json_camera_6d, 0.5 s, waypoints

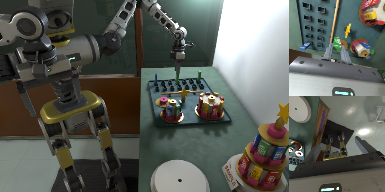R -237 19 536, 2 84 55, -82 33 -47, 110. L 189 -149 1144, 3 83 56, 7 55 -83, 26. Base. Camera 1525, -2 -84 -55
{"right": {"position": [-0.237, 0.019, 0.536], "rotation": [0.572, 0.440, -0.692, -0.820, 0.330, -0.468], "gripper": 0.110}, "left": {"position": [0.189, -0.149, 1.144], "rotation": [0.997, -0.063, 0.038, 0.067, 0.552, -0.831], "gripper": 0.026}, "base": [0.000, 0.000, 0.000]}

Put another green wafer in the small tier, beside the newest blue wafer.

{"right": {"position": [-0.237, 0.019, 0.536], "rotation": [0.572, 0.440, -0.692, -0.820, 0.331, -0.468], "gripper": 0.110}, "left": {"position": [0.101, -0.048, 0.992], "rotation": [0.997, -0.063, 0.049, 0.075, 0.546, -0.834], "gripper": 0.023}, "base": [0.000, 0.000, 0.000]}
